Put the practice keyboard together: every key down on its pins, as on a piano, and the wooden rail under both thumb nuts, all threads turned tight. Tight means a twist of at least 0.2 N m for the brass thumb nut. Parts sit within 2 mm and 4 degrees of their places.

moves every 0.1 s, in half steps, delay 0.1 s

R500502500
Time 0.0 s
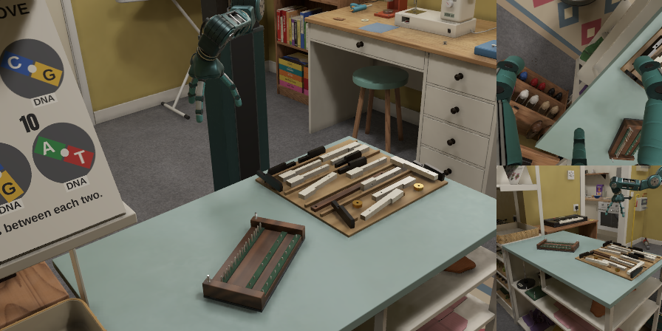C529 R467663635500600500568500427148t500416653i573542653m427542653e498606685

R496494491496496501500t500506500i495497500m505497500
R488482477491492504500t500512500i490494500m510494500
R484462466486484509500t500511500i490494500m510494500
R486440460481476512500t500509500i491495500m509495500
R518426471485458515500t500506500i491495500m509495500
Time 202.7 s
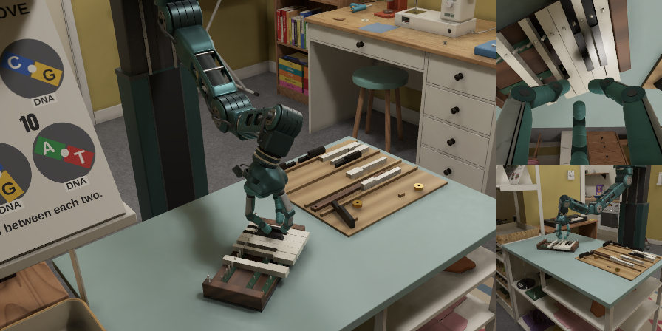C529 R513691525518598491594486532028t500478653i520511652m481511652e488654592

R600496586486462503500t500503499i497498499m503498499
R596496588488466505500t500503499i497498499m504498499
R595498592490468503500t500499501i501501501m499500501
R595500596494468504500t500498501
R591502595496470504500
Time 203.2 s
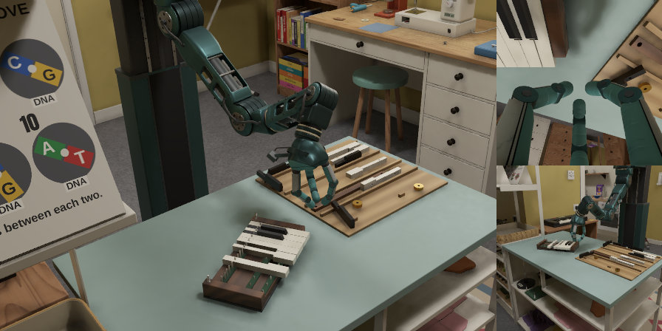C529 R538690548518597485579495561021t500481652i516509652m484509652e498661609

R589502599496470504500
R586502601498472504500
R584502603500472504500
R582504603502474504500
R580504604502474504500
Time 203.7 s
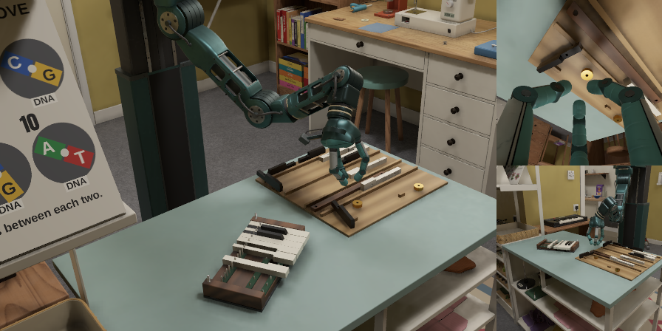C529 R561690574518598487561499579025t500479653i518510653m482510653e508661623

R576506608504476506500
R570506610505478508500
R564506609507480509500
R558508607507482511500
R543512598507486513500
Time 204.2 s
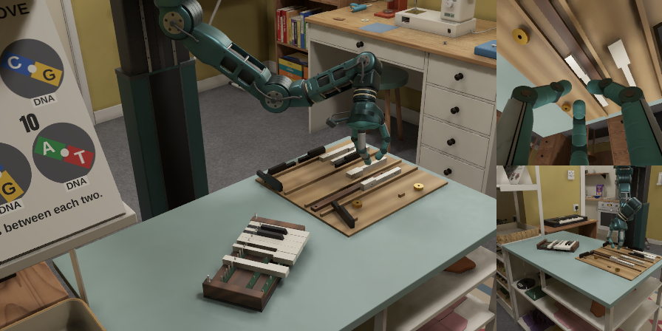C529 R579691602513599494544500590025t500479653i518510653m482510653e519653636

R525520586507492515500
R503532562507500515500
R489540539507504513500
R487542515505504508500
R492538503
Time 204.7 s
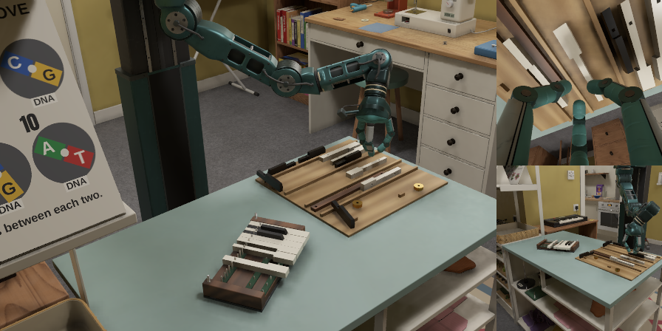C529 R581698619501600500542500591025t500479653i518510653m482510653e523649642

R498524500
hold
hold
hold
R502516500
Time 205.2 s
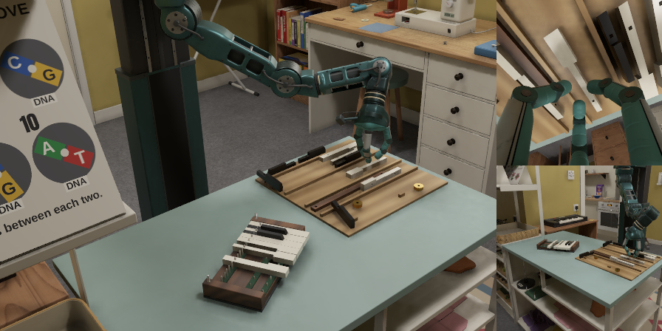C529 R581702619500600500542500591025t500479653i518510653m482510653e523649642

R502532500498502500500
R502534500
R502526500
R502518500
R500514500
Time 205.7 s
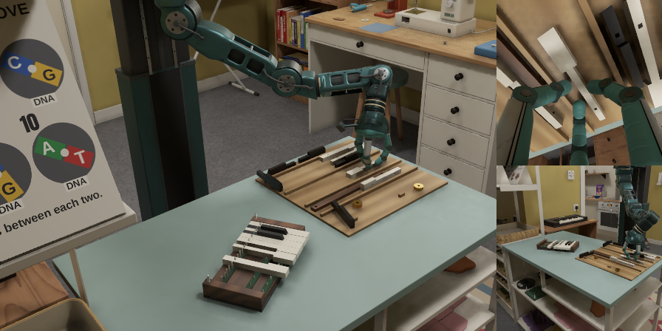C529 R581708619500600500543501590025t500479653i518510653m482510653e523648642

R500510500
hold
R500504500
Rt500503500i497498500m503498500
Rt500505500i495497500m505497500
Rt500505500
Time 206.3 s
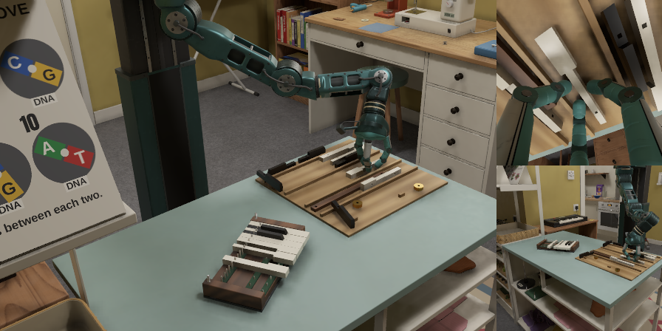C529 R581709619500600500543500591020t500482653i516509653m484509653e523649642

Rt500505500i495497500m505497500
Rt500505500i499500500m505497500
Rt500500499m506497499
Rt500499500m506496499
Rt500502499i496498498m503498498
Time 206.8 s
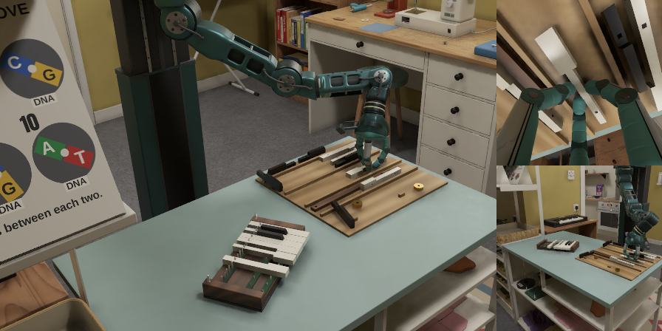C529 R581709619500600500543500590014t500485652i516509654m489506653e523649642

Rt500506498i491495496m506496496
Rt500507498
hold
hold
R500498500
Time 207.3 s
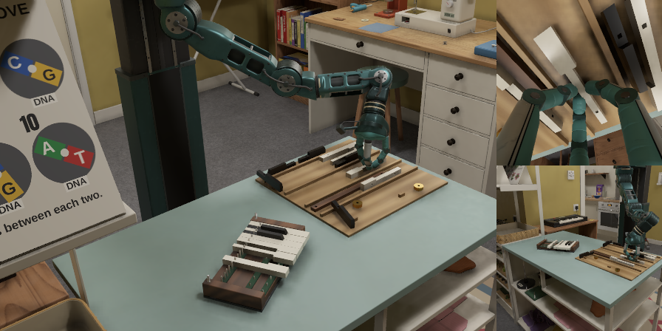C529 R581709619500600500543500590009t500489652i515509654m491505652e523649642

R500492500
R500484500
R500476500
R500468500
R504458498500500498500
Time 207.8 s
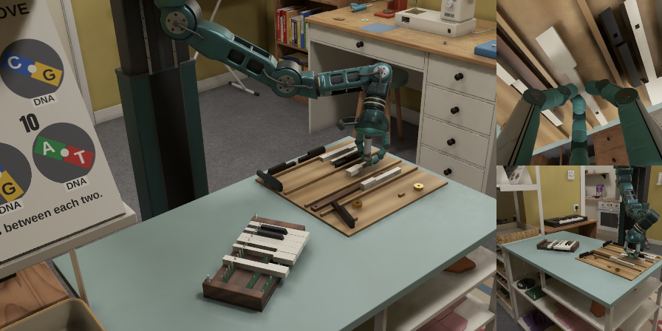C529 R581704619500600500543500591009t500489652i515509654m491505652e523649642

R515446487497500492500
R527438468493502483500
R531438434490516475500
R526446404491534467500
R513462379493554461500
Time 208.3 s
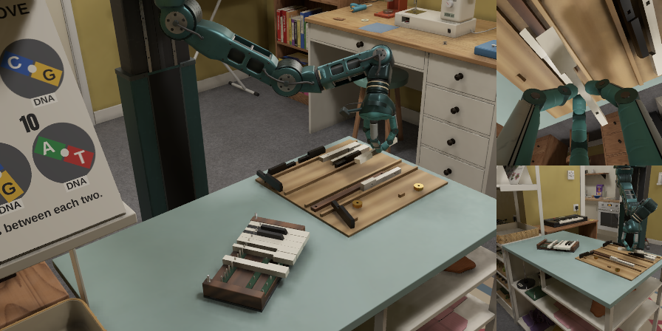C529 R587689607516598493552498585009t500489652i515509654m491505652e524647637

R502478368497564460500
R492490369501570460500
R486498375505572458500
R483500388511572459500
R480500396515572457500
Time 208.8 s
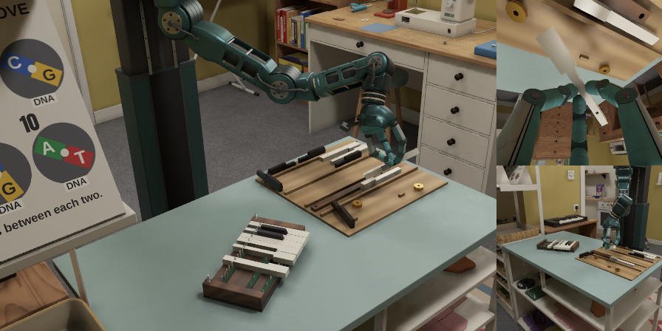C529 R586685574541588477586470540009t500489652i515509654m491505652e519646620

R479498406517572457500
R475500414519572459500
R472500424523572462500
R467500431527572464500
R465500437529572466500
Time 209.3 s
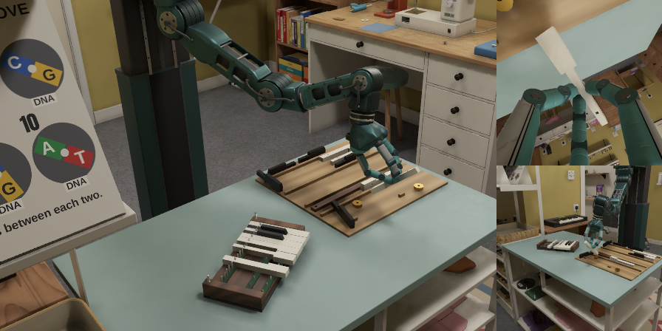C529 R580685553551577462576439477009t500489652i515509654m491505652e512646607

R460500441531572468500
R454502446534572471500
R446502450536572475500
R437504453538572477500
R433504457540572479500
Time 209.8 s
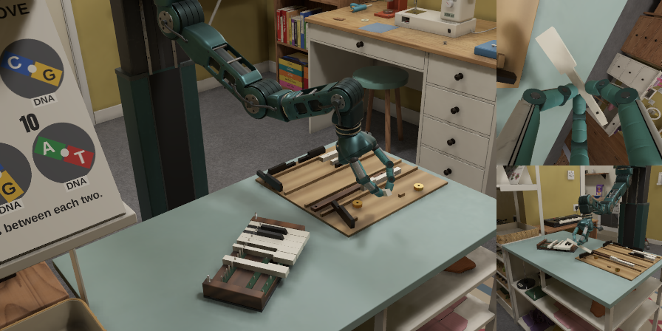C529 R567684539542578454526441423009t500489652i515509654m491505652e503646597

R425506458543572483500
R417504459543572487500
R405502459543572491500
R397504462543572493500
R386504463542572497500
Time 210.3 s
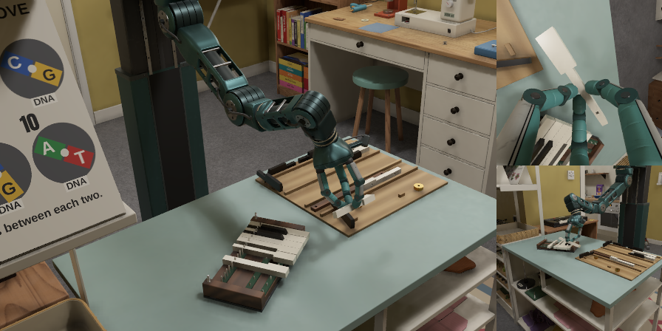C529 R544685528524590465465474410009t500489652i515509654m491505652e490646587

R378506467542574501500
R370504468540574505500
R370506474537572509500
R371506478533570511500
R381508481529570512500
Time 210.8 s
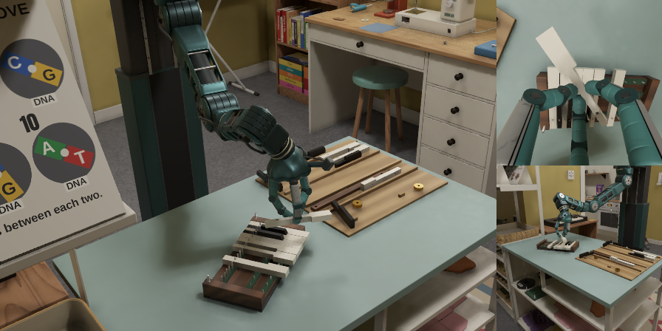C529 R511686522504599489416498445009t500489652i515509654m491505652e474646579

R410510469519568508500
R441516457508562503500
R467534461500546500500
R480550474498528500500
R493552489498512500500
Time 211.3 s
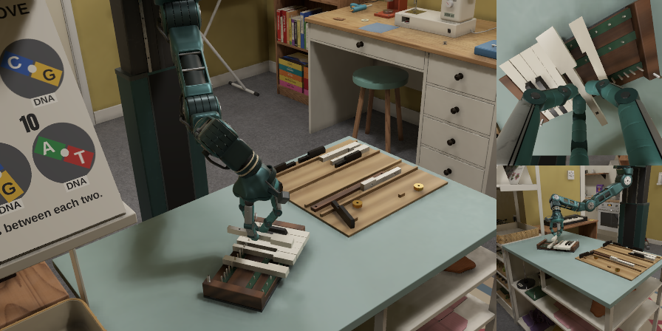C529 R496693514499600498401499489009t500489652i515509654m491505652e466646577

R498542496
R500524500
R500510500
hold
hold
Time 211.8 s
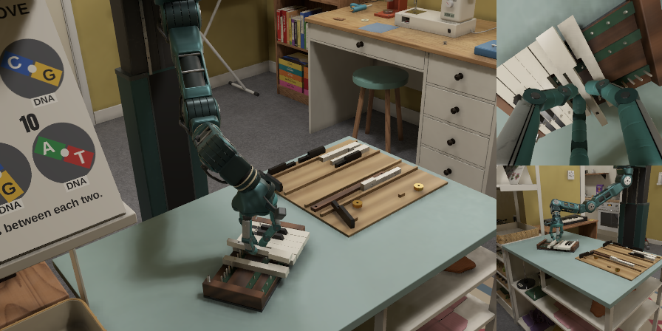C529 R496698513499600497400499490009t500489652i515509654m491505652e466647578

R500504500496500500500
R502506500492502499500
R502508502490502499500
R504508504490500499500
R502508504494500500500
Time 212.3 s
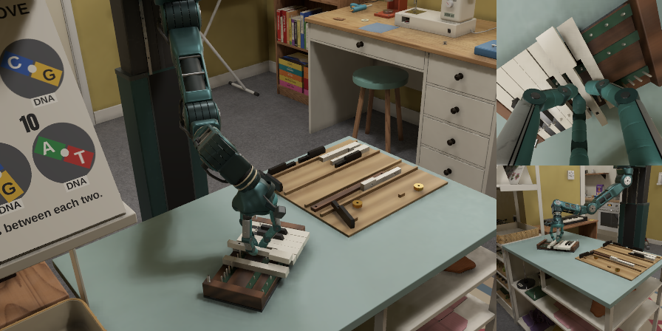C529 R496699514499600491400499491009t500489652i515509654m491505652e466652581

R502508500
R500510498
R500510498
R500508500
R500508500
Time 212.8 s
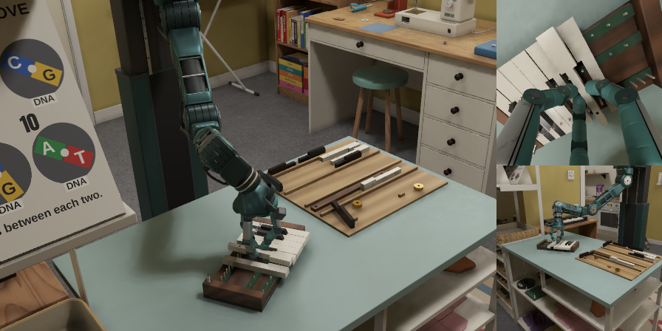C529 R496701513499599490400499491009t500489652i515509654m491505652e466653582

R500510500
R500510500
hold
hold
hold
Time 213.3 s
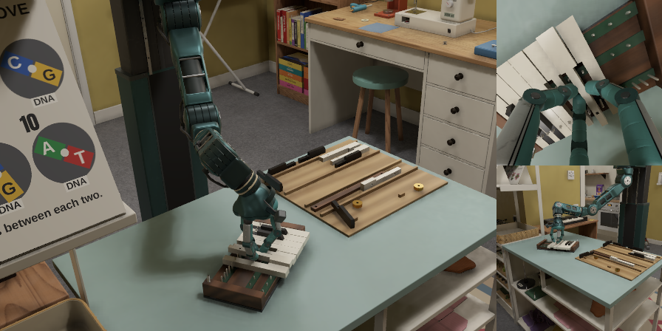C529 R496703514499599490400499491009t500489652i515509654m491505652e465653582

Rt500502499
Rt500499500i494496497m501499499
Rt500494500i498499498m496503500
Rt500491501i502501499m492505501
Rm492505501
Rt500494501i502501499m493504501
Rt500495501
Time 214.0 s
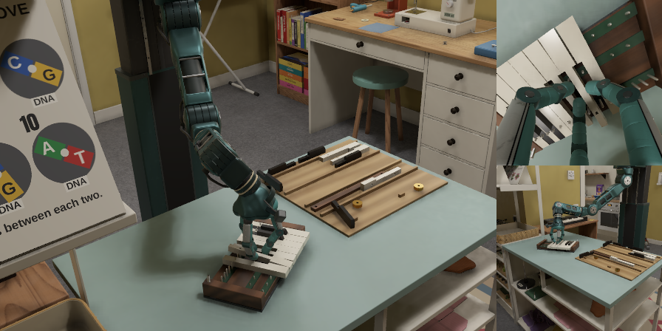C529 R496702513499599490400499491020t500482652i517510653m484509652e465653582

R502504502
R502504502t500496500
R502500502t500498500
R502496502
R500488500t500503499i498499499m502499499
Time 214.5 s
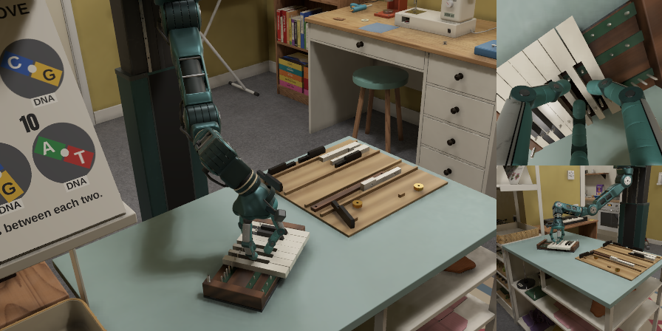C529 R496702514499599490400499491026t500477652i518510652m482510652e466653582

R500482500t500506498i495497498m506497497
R500486498t500502500i500500501m501500500
Rt500501500i499499500m501499500
R498502500t500502499i497498499m503498499
Rt500499501i502501501m498501501
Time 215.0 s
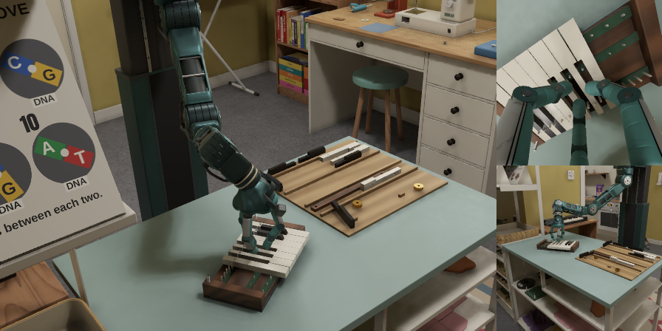C529 R496699514499599490400499491017t500482651i514508651m486508651e466653582

R498500500t500498501i502501501m498501501
R500484500t500499501
R504466506t500498501i503502501m497502501
R522464532t500498500
R539478563502500502500i502501500
R557492591504500502500
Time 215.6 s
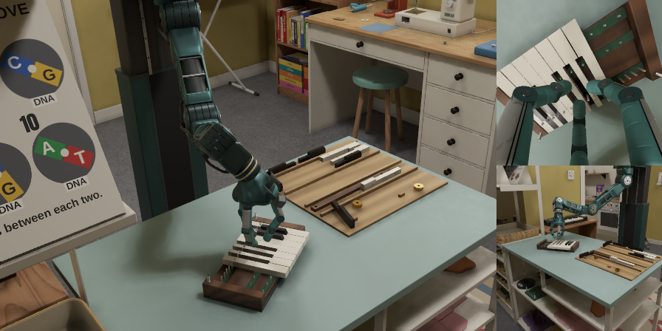C529 R499693518500599490400499491026t500478653i518511653m482510652e468656585

R568498606t500501500i499499500m501500500
R573502616506498500500t500504499i494497498m505497498
R573504618t500502500i498499500m502499500
R573504618506500500500t500502499i497498499m503498499
R573504618506500502500t500500501i502501501m499501501
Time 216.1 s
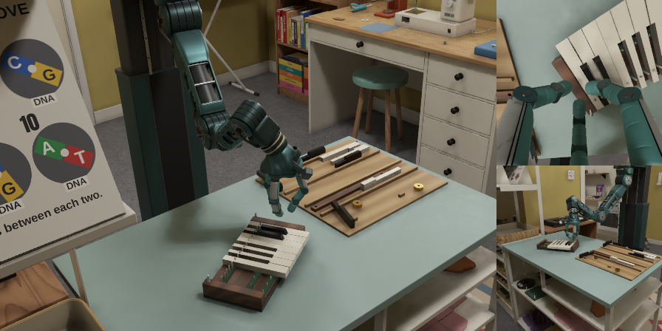C529 R516692546499600492400498491020t500481652i515509652m484509652e476669602

R575502618506498502500
R575504618506498500500
R573504618
R575504618506500500500
R575502618
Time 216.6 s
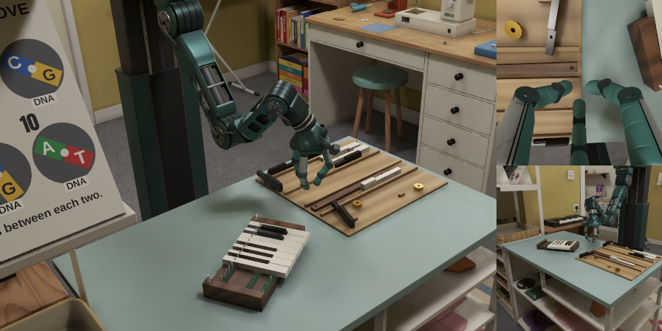C529 R535692576498600496401497490022t500481653i517510653m484510652e484675617

R573502618506498500500
R573502618
R573502616504500500500
R571502616504500500500
R571502614506498500500
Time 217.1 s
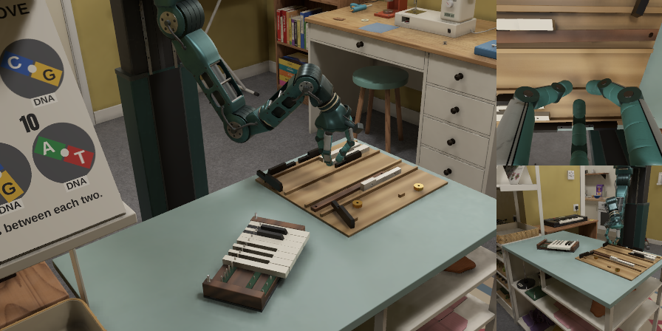C529 R554692606496600500401496489022t500481653i517510653m484510653e493675630

R564504601
R555506589504500500500
R543516569
R530528550
R516536525
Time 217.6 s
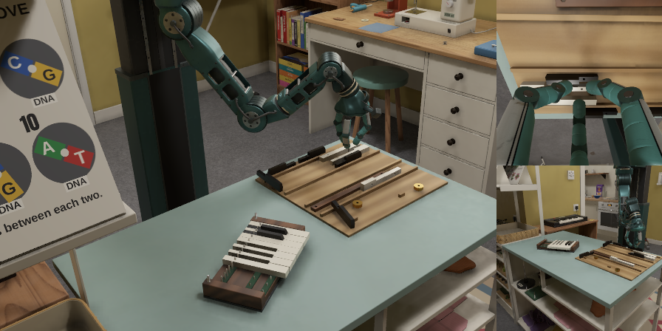C529 R568694629495600503401496489022t500481653i517510653m483510653e499673639

R505536508
R500524500
hold
hold
R500516498502498498500
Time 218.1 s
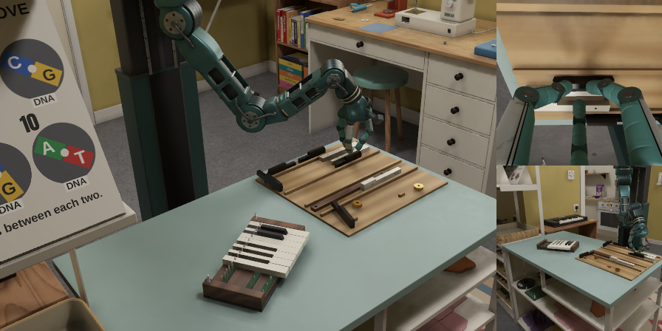C529 R569700632496600503401496489022t500481653i517510653m483510653e498674640

R500528498
R498532498
R500524500
R500518500
R500514500
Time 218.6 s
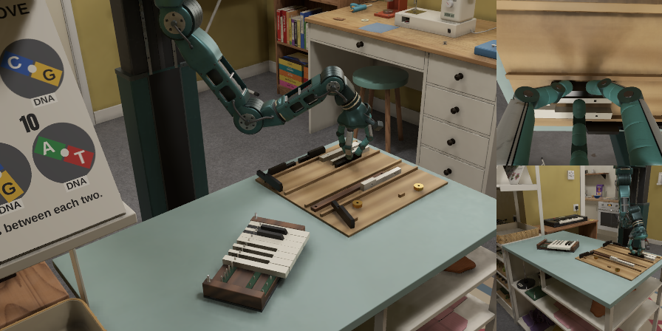C529 R569705631496600504401497488022t500481653i517510653m483510653e495675640

R500510498
R500508498
R500504500
hold
Rt500504500i497498500m503499500
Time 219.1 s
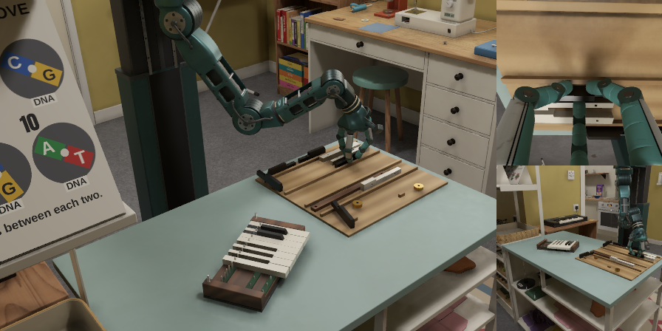C529 R569707631496600504401497488022t500481653i517510653m483510653e495676640

Rt500506500i495497500m504497500
Rt500506500
Rt500506500i495497500m505497500
Rt500507499i495497499m500500499
Rt500507499i494497499
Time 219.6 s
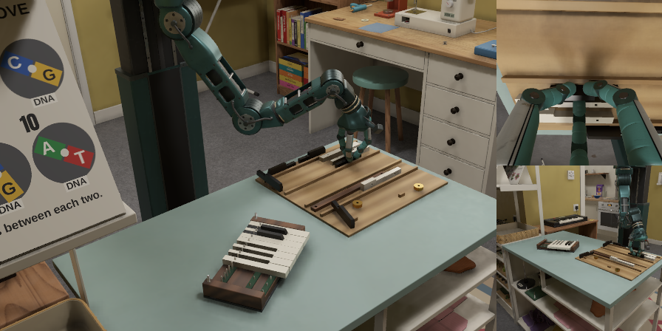C529 R569707631497600504401497488012t500487654i512507653m485508654e495676640

Rt500502499i494497499
Rt500499499i495497500m502499499
Ri495497499m502499499
Rt500504499i497498498m504498498
Rt500507498i494497496m507496497
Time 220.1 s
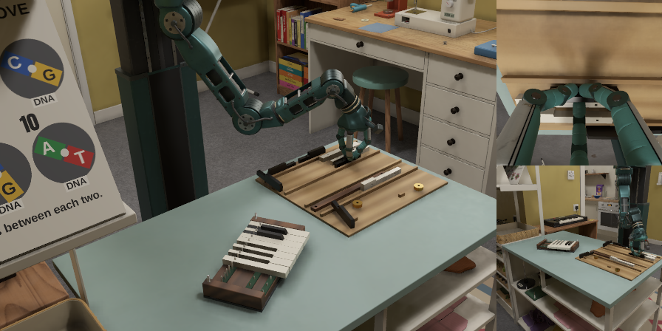C529 R569707631496600504401497488009t500489652i507504653m483510653e495676640

hold
Rm507496497
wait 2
R500498500
R500492500
R500482500
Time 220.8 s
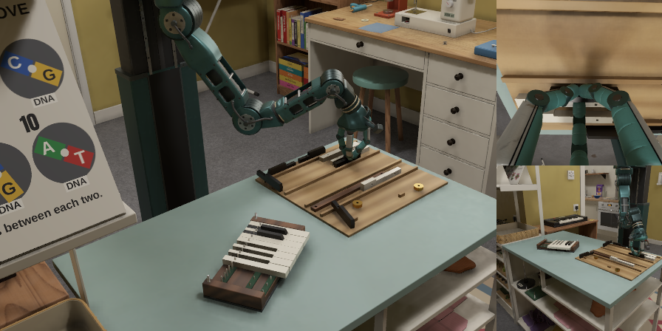C529 R569706631497600504401497488007t500492652i507504652m484509653e495676640

R500476500
R500468500
R498460498
R493448487502504500500
R482440471502508500500
